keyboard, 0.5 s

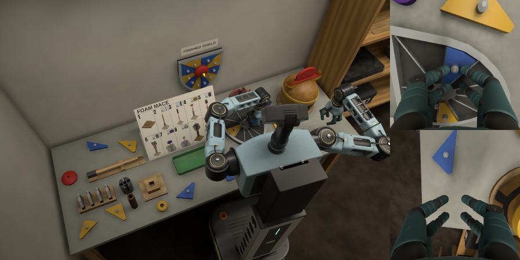R 694 1381 996, 0 100 0, -53 0 85, 22, tips 19 -19 131, 19 19 131, -19 18 131, -19 -19 131. L 331 1479 1054, 0 100 0, 54 0 -84, 16, tips 19 16 131, 19 -16 131, -19 -15 130, -19 15 131. Base. Camera 1515, 0 83 56, 100 0 0

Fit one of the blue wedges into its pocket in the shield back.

L> a1 r22 s1 q1 z6
